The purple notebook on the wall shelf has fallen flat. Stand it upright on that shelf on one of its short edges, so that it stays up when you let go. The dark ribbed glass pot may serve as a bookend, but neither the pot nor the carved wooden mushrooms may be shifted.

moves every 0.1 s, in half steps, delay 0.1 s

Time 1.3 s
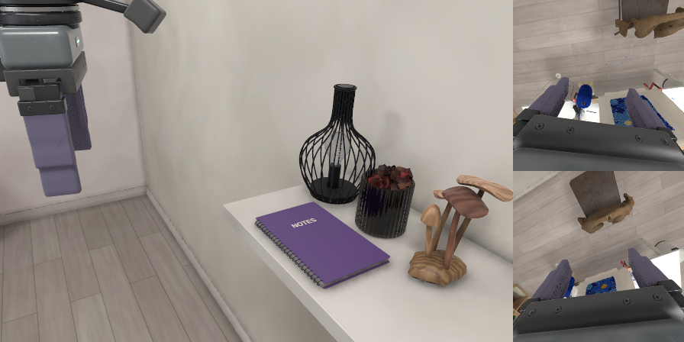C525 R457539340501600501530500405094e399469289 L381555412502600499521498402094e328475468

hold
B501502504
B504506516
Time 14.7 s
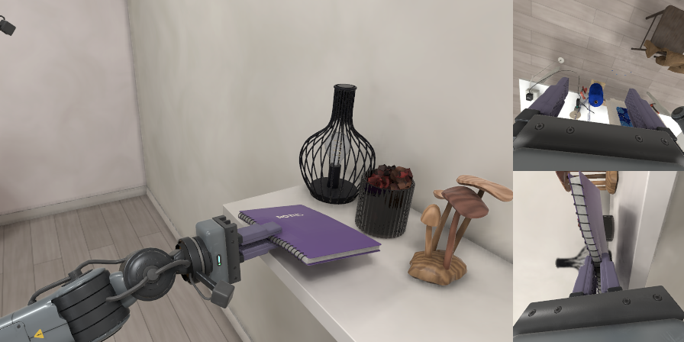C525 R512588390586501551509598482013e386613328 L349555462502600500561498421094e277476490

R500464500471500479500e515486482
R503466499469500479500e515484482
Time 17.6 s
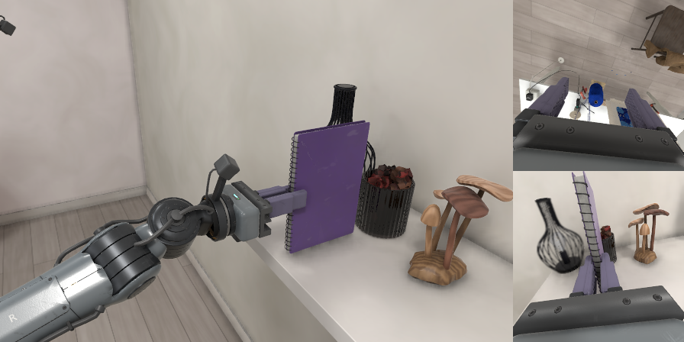C525 R521574395586501551551501414013e406592311 L349555462502600500561499421094e277476490

R502506501501500498500
R502504501
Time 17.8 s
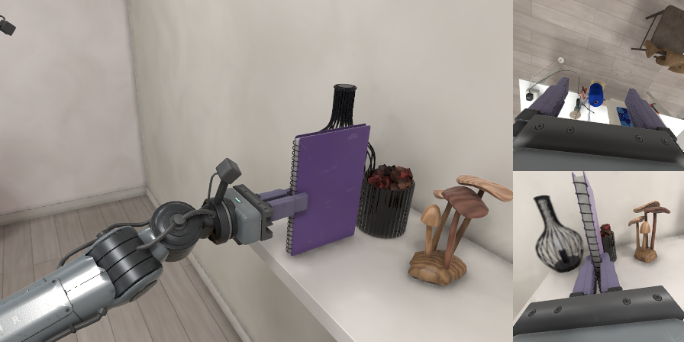C525 R522575396586501551551500414013e406593311 L349555462502600500561499421094e277476490

hold
R500500500500500500527
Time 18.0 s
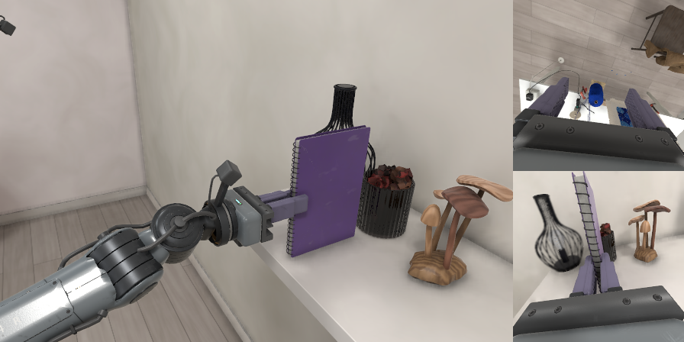C525 R522576396586501551551500414013e406593311 L349555462502600500561498421094e277476490

hold
hold
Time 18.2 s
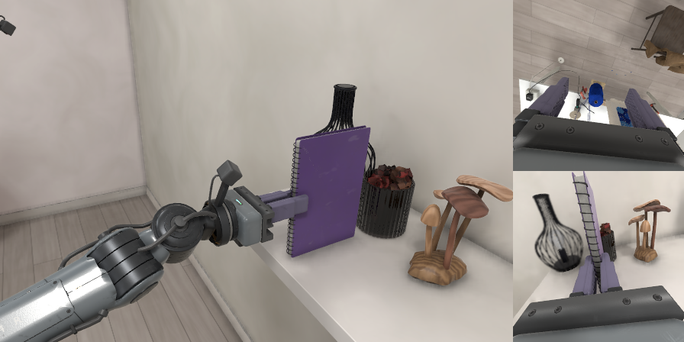C525 R522576396586501551551500414013e406593311 L349555462502600500561498421094e277476490

R500502500
hold
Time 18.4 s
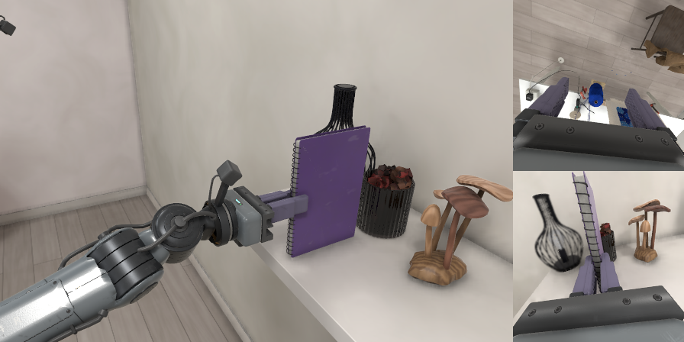C525 R522576396586501551551500414013e406593311 L349555462502600500561498421094e277476490

hold
hold
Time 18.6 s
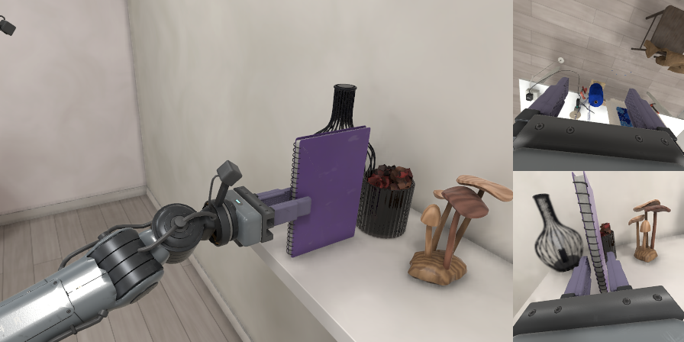C525 R522576396586501551551500414040e406593311 L349555462502600500561498421094e277476490

hold
hold
hold
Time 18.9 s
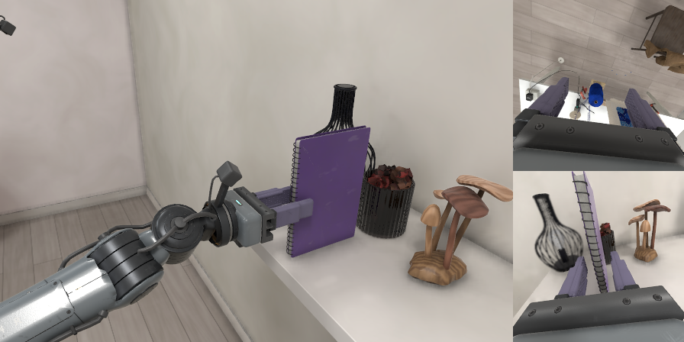C525 R522576396586500551551500414040e406593311 L349555462502600500561498421094e277476490

hold
R491498495
R479496486
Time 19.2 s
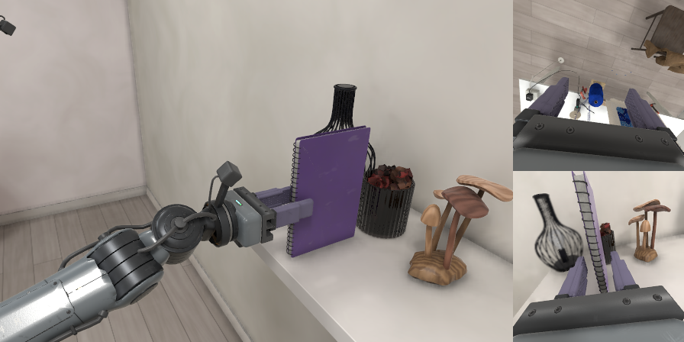C525 R521576396586500551551500414040e405593311 L349555462502600500561498421094e277476490

R460494475
R444492467500500500540
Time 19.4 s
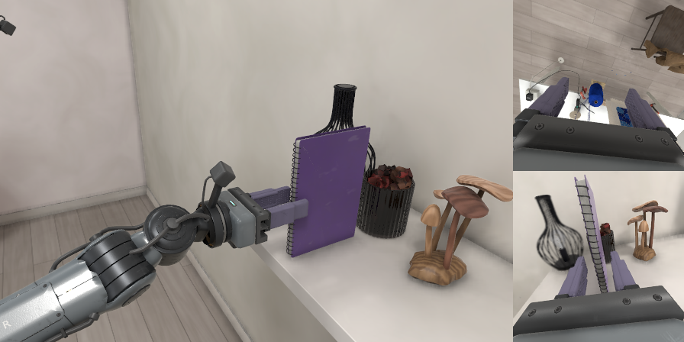C525 R517575393586500551551500414040e401593308 L349555462502600500561498421094e277476490

R433490461500500500540
R431490461500500500540
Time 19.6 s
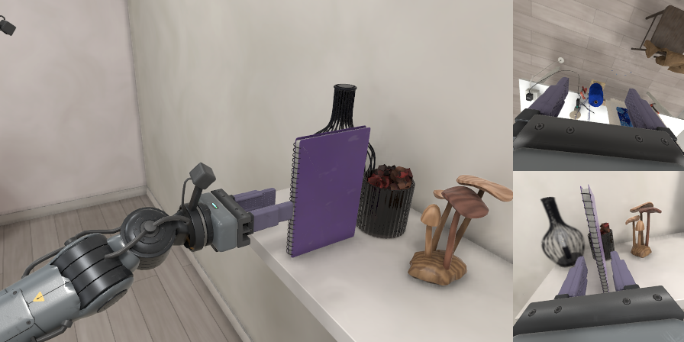C525 R509574388586501551551500414040e393593305 L349555462502600500561498421094e277476490

R439490463500500500540
R449492469500500500540
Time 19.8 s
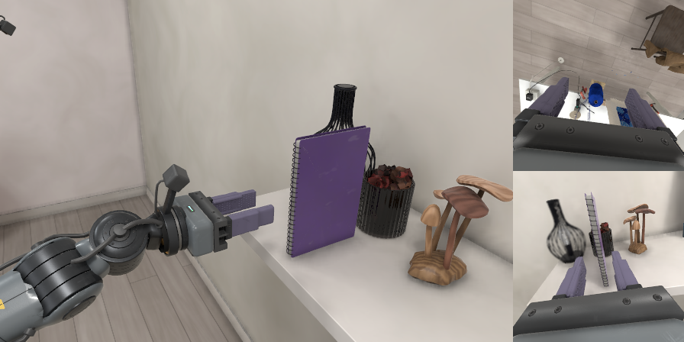C525 R502573384586501551551500414059e386593302 L349555462502600500561498421094e277476490

R467494480500500500535
R481496489
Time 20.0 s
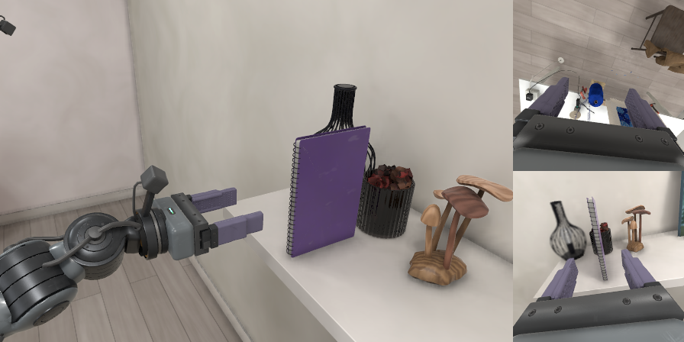C525 R498572382586501551551500414080e381592300 L349555462502600500561498421094e277476490

hold
R498500499
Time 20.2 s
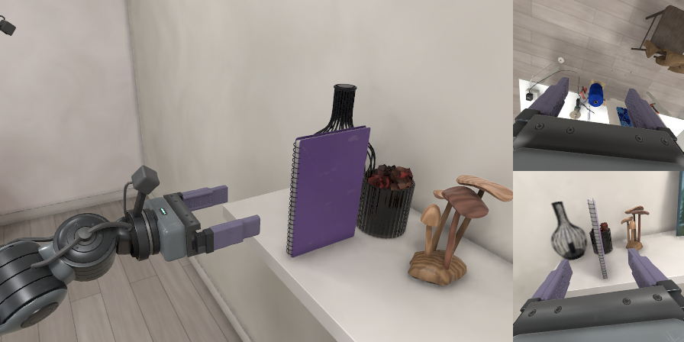C525 R497572381586501551551500414094e380592300 L349555462502600500561498421094e277476490

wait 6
R500502500
hold
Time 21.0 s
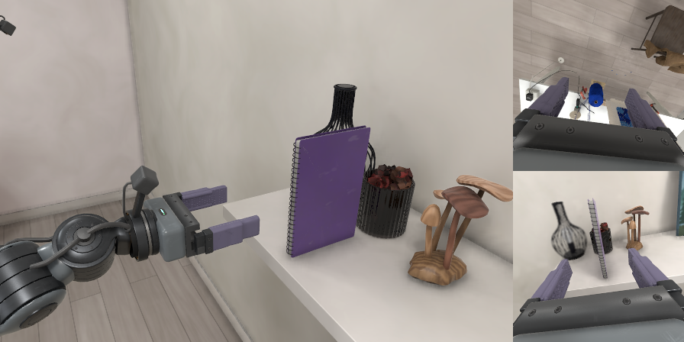C525 R497572381586501551551500414094e380592300 L349555462502600500561498421094e277476490

hold
hold
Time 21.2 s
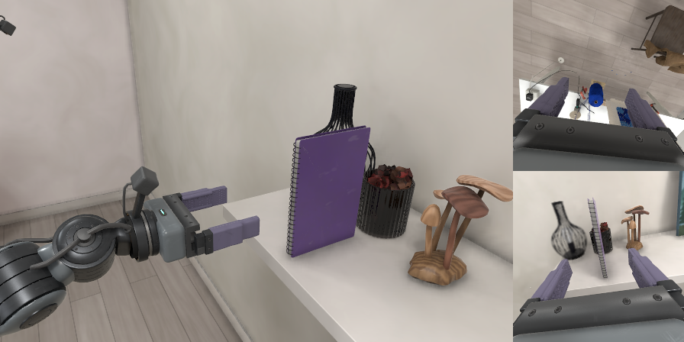C525 R497572381586501551551500414094e380592300 L349555462502600500561498421094e277476490

hold
hold
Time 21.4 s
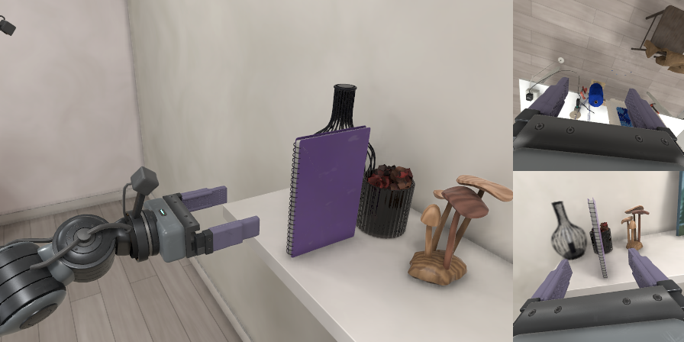C525 R497572381586501551551500414094e380592300 L349555462502600500561498421094e277476490

hold
hold
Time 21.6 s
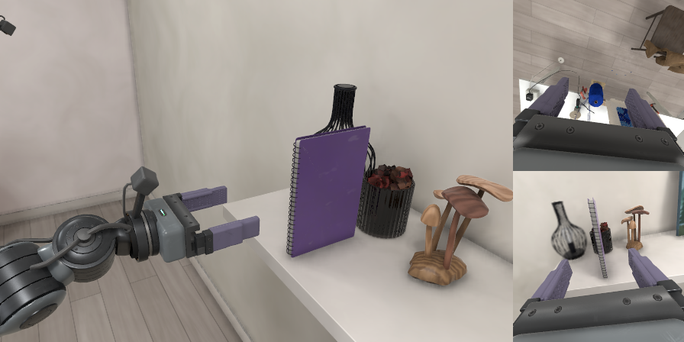C525 R497572381586501551551500414094e380592300 L349555462502600500561498421094e277476490

hold
hold
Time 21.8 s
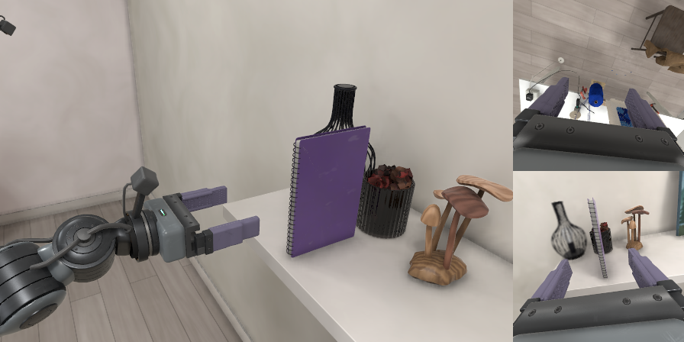C525 R497572381586501551551500414094e380592300 L349555462502600500561498421094e277476490

done
